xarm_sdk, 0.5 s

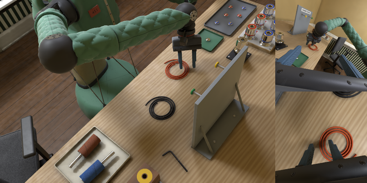R 729 -138 28, 24 -35 -91, -83 -56 0, 42. L 622 186 198, 14 -98 -12, -97 -16 20, 110. Camera 1057 -813 878, -41 44 -80, 83 54 -13
right.set_servo_cartesian([729.1, -137.5, 27.8, -179.9, -25.1, -56.2])
right.set_gripper_position(323)
left.set_servo_cartesian([622.2, 186.1, 198.2, 121.1, -76.6, -22.1])
left.set_gripper_position(850)

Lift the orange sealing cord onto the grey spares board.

right.set_servo_cartesian([728.8, -140.0, 23.3, -180.1, -24.9, -56.1])
left.set_servo_cartesian([621.9, 186.4, 198.4, 121.4, -76.7, -22.4])
